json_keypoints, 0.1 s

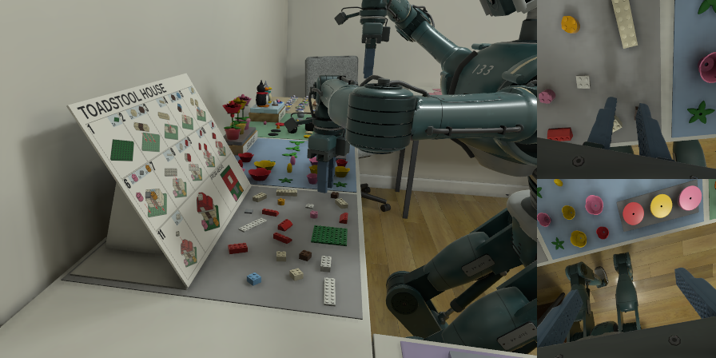R 329 -208 258, 0 0 -100, 0 -100 0, 110. L 407 80 36, -1 -1 -100, -31 -95 1, 25. Base. Camera 367 942 363, 18 -92 -35, -98 -20 1
{"right": {"points": [329.2, -208.1, 377.6, 329.1, -143.1, 257.6, 329.1, -273.1, 257.6]}, "left": {"points": [408.6, 80.4, 155.9, 400.4, 58.5, 36.1, 414.4, 100.8, 35.7]}, "base": [0.0, 0.0, 0.000]}

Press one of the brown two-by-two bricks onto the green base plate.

{"right": {"points": [329.1, -207.9, 377.7, 329.0, -142.9, 257.8, 328.9, -272.9, 257.7]}, "left": {"points": [406.9, 79.1, 152.9, 399.1, 57.0, 33.1, 412.4, 99.6, 32.7]}, "base": [-0.2, -0.1, 0.000]}
